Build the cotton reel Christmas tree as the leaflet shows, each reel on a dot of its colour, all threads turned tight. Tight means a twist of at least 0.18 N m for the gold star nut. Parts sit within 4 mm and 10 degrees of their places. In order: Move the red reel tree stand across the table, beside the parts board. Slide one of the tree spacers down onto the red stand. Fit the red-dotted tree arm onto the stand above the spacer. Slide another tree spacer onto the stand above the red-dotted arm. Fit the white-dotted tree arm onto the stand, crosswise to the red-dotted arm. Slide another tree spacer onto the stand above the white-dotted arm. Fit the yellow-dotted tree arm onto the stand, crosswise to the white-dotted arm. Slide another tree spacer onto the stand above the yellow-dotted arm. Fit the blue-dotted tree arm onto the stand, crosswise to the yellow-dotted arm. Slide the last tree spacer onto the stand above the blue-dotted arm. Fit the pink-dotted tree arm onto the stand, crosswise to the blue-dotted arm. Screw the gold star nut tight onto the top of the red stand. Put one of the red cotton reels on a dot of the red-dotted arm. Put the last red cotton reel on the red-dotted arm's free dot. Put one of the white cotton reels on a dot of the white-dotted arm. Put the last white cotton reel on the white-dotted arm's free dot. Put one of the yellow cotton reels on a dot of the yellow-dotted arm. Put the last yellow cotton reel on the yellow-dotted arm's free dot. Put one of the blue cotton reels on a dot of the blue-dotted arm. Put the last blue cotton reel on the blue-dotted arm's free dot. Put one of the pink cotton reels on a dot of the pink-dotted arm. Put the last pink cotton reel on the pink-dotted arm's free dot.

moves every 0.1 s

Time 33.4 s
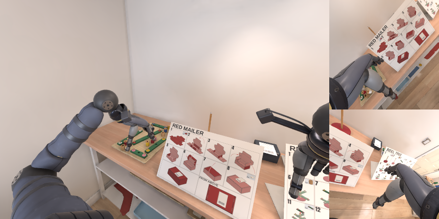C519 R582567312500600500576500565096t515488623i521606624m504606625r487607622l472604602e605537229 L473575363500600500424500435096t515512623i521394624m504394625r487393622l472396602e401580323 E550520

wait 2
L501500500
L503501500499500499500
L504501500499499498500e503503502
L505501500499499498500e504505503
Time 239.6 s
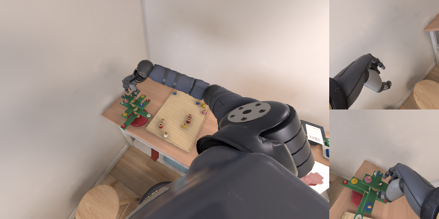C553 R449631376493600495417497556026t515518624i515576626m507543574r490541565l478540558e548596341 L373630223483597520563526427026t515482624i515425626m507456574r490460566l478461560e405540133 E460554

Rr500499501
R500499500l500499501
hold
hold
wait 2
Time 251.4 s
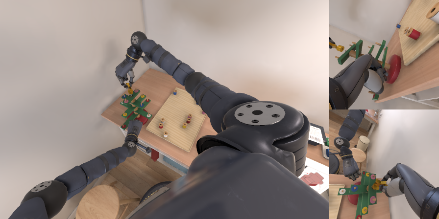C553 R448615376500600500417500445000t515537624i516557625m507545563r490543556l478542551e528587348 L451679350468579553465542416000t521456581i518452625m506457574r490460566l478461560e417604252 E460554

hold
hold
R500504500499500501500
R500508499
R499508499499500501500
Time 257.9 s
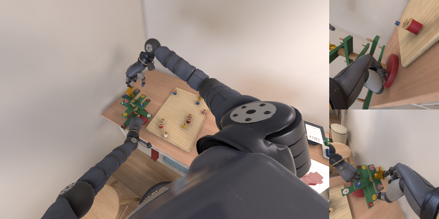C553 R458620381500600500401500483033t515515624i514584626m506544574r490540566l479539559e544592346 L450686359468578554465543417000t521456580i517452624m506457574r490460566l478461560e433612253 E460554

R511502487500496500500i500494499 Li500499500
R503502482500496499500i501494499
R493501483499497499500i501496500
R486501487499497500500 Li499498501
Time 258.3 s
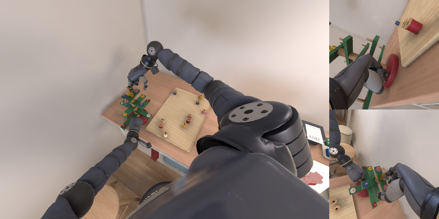C553 R460621374500600500402500478030t515515624i515576625m506544574r490540566l479539559e547593344 L450686359468578554465543417000t521456580i517453624m506457574r490460566l478461560e433612253 E460554

R481501494499496500500
R479501502500496500500i500502501 Li499497501
R481501512500497500500i500504501 Li500499500
R486502519500497500500i500505501
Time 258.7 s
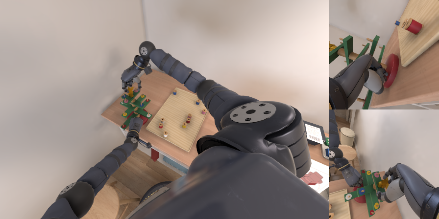C553 R452620374500600500404500473029t515515624i516575625m506544574r490540566l479539559e539593346 L450686360468578554465543417000t521456580i517451625m506457574r490460566l478461560e433612253 E460554

R495502522500497500500i500505500
R503502523500497500500i499505500
R511501519500497500500 L500506500
R517501513500497500500
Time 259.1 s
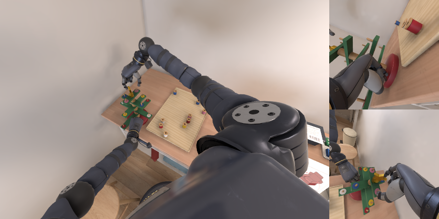C553 R453621382500600500405500468033t515515624i515583626m506544574r490540566l479539559e535590347 L450686360468578554465543417000t521456580i517453624m506457574r490460566l478461560e434612253 E460554

R520501505500497500500i499496500
R519502496500497500500
R514502489500497500500i500493500
R507502483499496500500i501493500
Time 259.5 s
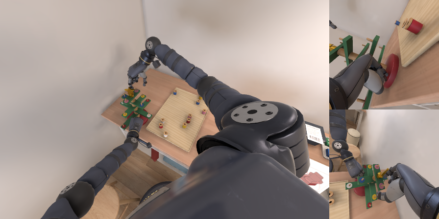C553 R460621381500600500407500464032t515515624i514580626m506544574r490540566l479539559e542591346 L450686360468578554465543417000t521456580i517453624m506457574r490460566l478461560e433611253 E460554

R497501482499496500500
R489501485500496500500i501498500
R482501492500496500500i501500500 Li500497500
R479501498500497500500i501501500
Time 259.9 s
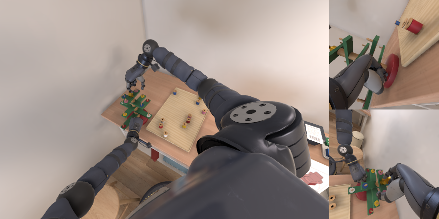C553 R457621374500600500409500458028t515515624i515573625m506544574r490540566l479539559e540592346 L450686360468578554465543417000t521456580i517453624m506457574r490460566l478461560e433611253 E460554

R481501505500497500500i500504500 Li499496501
R486501510i500505500
R491501511500499500500i499505500 Li499495501
R495502510500499500500i499505500 Li499494501
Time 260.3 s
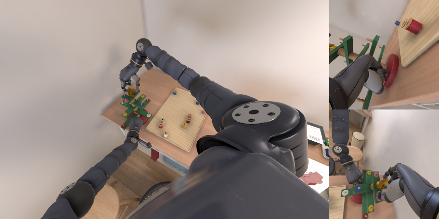C553 R451621376500600500411500455030t515515624i516576625m506544574r490540566l479539559e533590347 L450686360468578554465543417000t521456580i517452624m506457574r490460566l478461560e434612253 E460554

Li499494501
R499502504i499503500 Li499493501
hold
Li499492501
Ri499500500
L500507501i499492502
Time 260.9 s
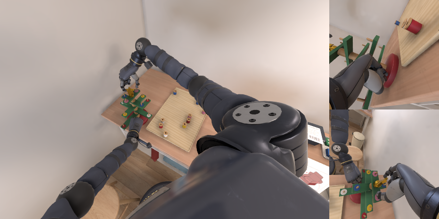C553 R450621377500600500411500455032t515515624i515580625m506544574r490540566l479539559e532590347 L450686360468578554465543417000t521456580i517452625m506457574r490460566l478461560e433612253 E460554

L500508501
Ri499499500 L500509500i499491502
Li498490502
Li498490502
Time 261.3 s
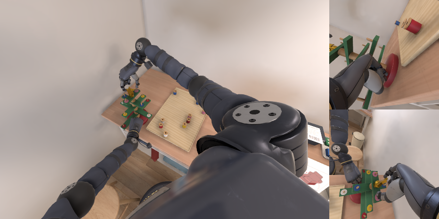C553 R450621378500600500411500455031t515515624i514580625m506544574r490540566l479539559e532590348 L450686360468578554465543417000t521456580i517451625m506457574r490460566l478461560e434612254 E460554

hold
Ri500498500 Li498490502
hold
Rt500504500i501495500
R499502504t500511500i501488500
R498502503t500504500i501496500 Li498490502
R498503503499499499500t501510498i501490498m500500498r500500498l500500498
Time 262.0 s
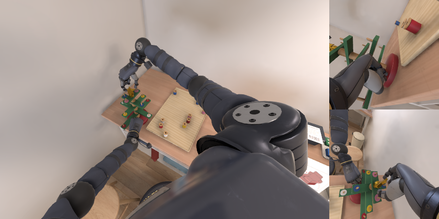C553 R450621378500600500411500455023t515521624i515575626m506544574r490540566l479539559e532590348 L450686360468578554465543417000t521456580i517450625m506457574r490460566l478461560e434612254 E460554

R497504503t501515496i501483496m500500497r500500497 Li499491502
R496504503t501516496i501482496l501500497 Li498490502
R497504503m500500497r500500497
R498504503t501508499i501489498m500500497r500500497l501501498
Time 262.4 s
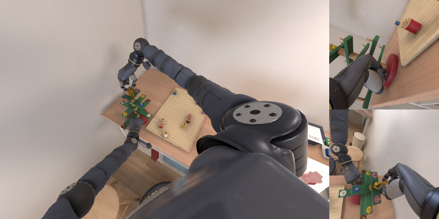C553 R449621377501600500411500454004t515534621i516563623m506544570r490540563l479539556e530590348 L450686360468578554465543417000t521456580i517450625m506457574r490460566l478461560e434612254 E460554

R498503503499502500500t501507499m500500497l500500498
R498503503499512500500t501509498i501490497m500500497r500500497l500500498
R499504503500524500500t501507499i501493498m500500497l500500498
R499504504500536500500t500504500i500497500m500500497r500500497l500501498
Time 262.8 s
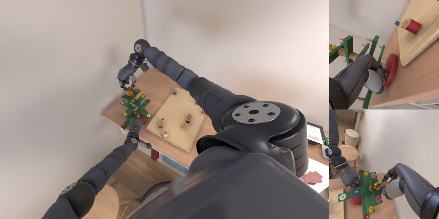C553 R448621377501600500406501465003t516534622i516560623m506544567r491540560l479540554e534592347 L450686360467578554465543417000t521456580i517450625m506457574r490460566l478461560e434612254 E460554

R499504504500545500500t500501500i500499500m500500497l500501498 Li499489502
R499505504500549500500t500499500i500501500m500501499r499501499
R499505504500549500500t500498500i500501500m500501501r499502500
R499505505500549500500t500498501i499502501m500500503r499502501l500500502 L500508503
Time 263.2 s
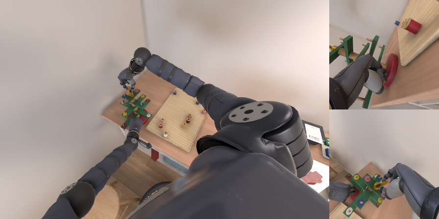C553 R448621377501600500408501540005t515533623i516562624m506544564r490541558l479541552e541597343 L450686360467578554465543417000t521456580i517449625m506457574r490460566l478461560e434612254 E460554

R499504505500549500500t500498501i499502501m500499504r500501502 Li499490502
R500504504500550500500t501498501i499502501m500499504r500500503l500499503
R500504505500550499500m500500504r500499503l501499503
R500504505500549499500r500499503
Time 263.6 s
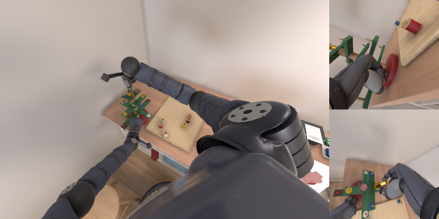C553 R448621377500600499460501592009t515530624i516565625m506543569r490541561l478540555e531603339 L450686360468578554465543417000t521456580i517450625m506457574r490460566l478461560e434612254 E460554

R500503505500547499500t501499500m500500503l501500502
R500503504500538499500i500501500r500500502
R500503504500527499500l500500501
R500503504500515499500
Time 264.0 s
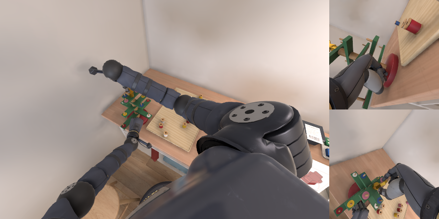C553 R448621377500600499517501599011t514529624i516565625m506543571r490541564l479540557e517604335 L450686360468578554465543417000t521456580i517450625m506457574r490460566l478461560e434612254 E460554

Ri499500500m500500501l500500501
hold
hold
R501503505500495501500t501500500
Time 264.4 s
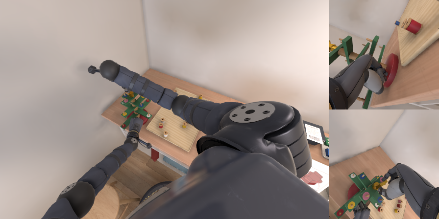C553 R448621377501600500521500598011t514529624i516565625m506543572r490541564l479540558e515604334 L450686360468578554465543417000t521456580i517450625m506457574r490460566l478461560e434612254 E460554

R502502505500489501500t499500500i501500500
R501498504500480501500t500499500i501502500
R500494504499471500500t499498500i500503500e526496510
R499493504499461500500t500497500e533493513
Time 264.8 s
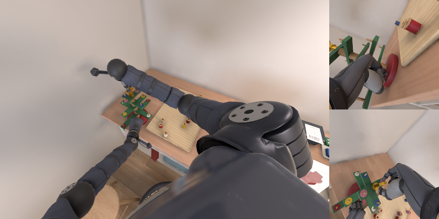C553 R448620377500600500491500600012t514528624i516567625m506543572r490541564l479540558e523604337 L450686360468578554465543417000t521456580i517450625m506457574r490460566l478461560e434612254 E460554

R499495504499454500500m500500501r500500501l500500501e537492512
R500499503499452501500t501498500e536491510
R500501503499452501500m500500501r500500502
R499502504500451501500r500499501
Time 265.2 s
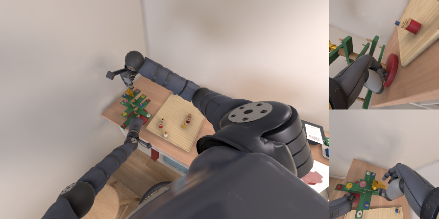C553 R448618377501600500428501570016t515525624i516569626m506543573r490541565l478540559e538599342 L450686360468578554465543417000t521456580i517450625m506457574r490460566l478461560e433612254 E460554

R499502505500451501500i499500500m500500501l501499501
R499502505499452501500
R499502504499452501500
R499502504499452501500
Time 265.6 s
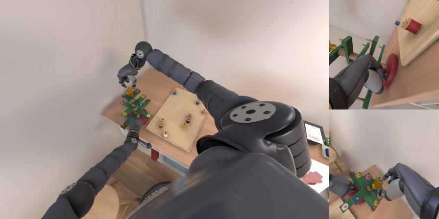C553 R448617377500600500400500503016t515525624i515569626m506543574r490540566l479539560e539593346 L450686360468578554465543417000t521456580i517450625m506457574r490460566l478461560e433612254 E460554

R499503504499451500500
R499503504499451500500
R498502503500451501500 Li499489502
R499502504500451501500
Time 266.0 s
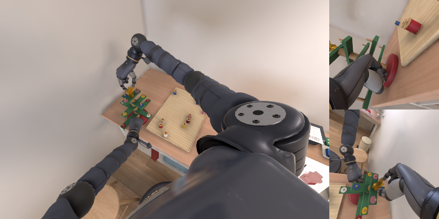C553 R448618377500600500425500434016t515525624i515569626m506543574r490540566l479539560e525585350 L450686360468578554465543417000t521456580i517450625m506457574r490460566l478461560e434612254 E460554

R499503504500453500500
R499506504500459500500 Li499488502
R500510504500467499500
R500511504500479499500
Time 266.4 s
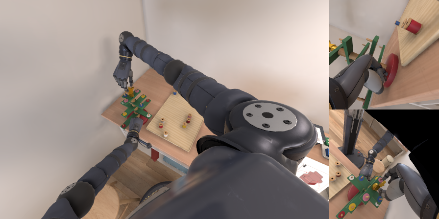C553 R448619377500600500477499403016t515525624i515569626m506543574r490540566l479539560e505572349 L450686360468578554465543417000t521456580i517450625m506457574r490460566l478461560e434612254 E460554

R500511504
R501508504500509500500
R501505504500524500500
R501504505500537500500
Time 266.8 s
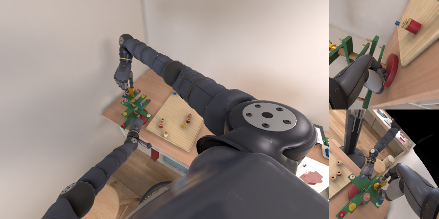C553 R448621377500600500468500405016t513525624i515569626m506543574r490540566l479539560e508576349 L450686360468578554465543417000t521456580i517450625m506457574r490460566l478461560e434612254 E460554

R501504504499547500500t502500501
R501503504499551500500t503500501
R500503504499551500500
R500503503499551501500t504500501e546521492
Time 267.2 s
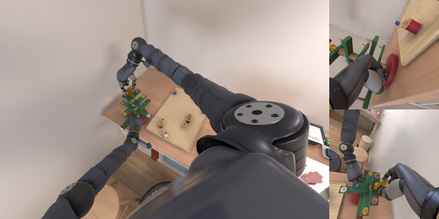C553 R448621377501600500418501442017t513524624i515570626m506543574r490540566l479539560e529589348 L450686360468578554465543417000t521456580i517450625m506457574r490460566l478461560e434612254 E460554

R500502503500552501500
R499503504500551500500t505501500
R499503504499551501500i500498499
R499503504500551501500
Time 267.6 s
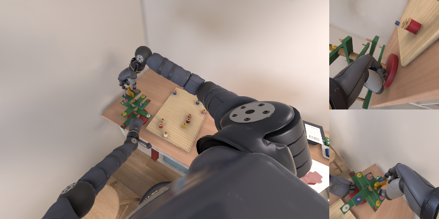C553 R448622377501600500403501525017t514524625i515570626m506543574r490540566l479539560e541595344 L450686360468578554465543417000t521456580i517450625m506457574r490460566l478461560e434612254 E460554

R498502504500551500500
R498502505500551500500t504501500i499497500
R499502505500549500500
R499502505500540500500
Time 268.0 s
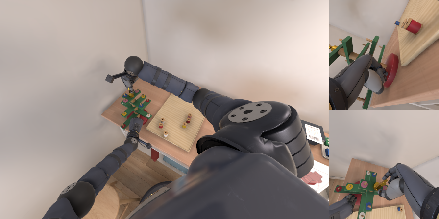C553 R448622377500600500446500584018t514523625i515569626m506543574r490540566l479539560e535601340 L450686360468578554465543417000t521456580i517450625m506457574r490460566l478461560e434612254 E460554

R499502505500529500500t505502499
R500502505500516500500t505503499
Rt506504499
hold
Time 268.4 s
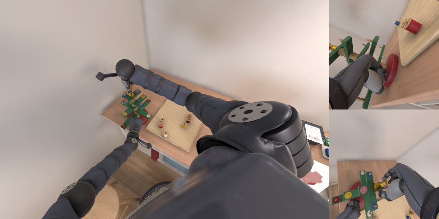C553 R448622377499600500471500596018t514522624i515568626m506543574r490540566l479539560e529603339 L450686360468578554465543417000t521456580i517450625m506457574r490460566l478461560e434612254 E460554

Rt506505499i499499499
R500502504499501500500
R500502504499506499500t506506499
R500501504500511499500t504504500
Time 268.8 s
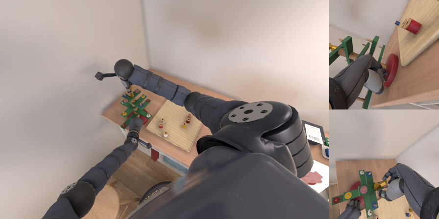C553 R448622377500600500474500597018t515523624i515569625m506543574r490540566l479539560e528603338 L450686360468578554465543417000t521456580i517450625m506457574r490460566l478461560e434612254 E460554

R500501504500513499500t502507499i501494499m500500499l500500499
R500501504499512500500t502512498i501489498m500500497r500500497l500500497
R500501504499508500500t502515497i501486497l501500497
Ri501487497m500500497r500500497
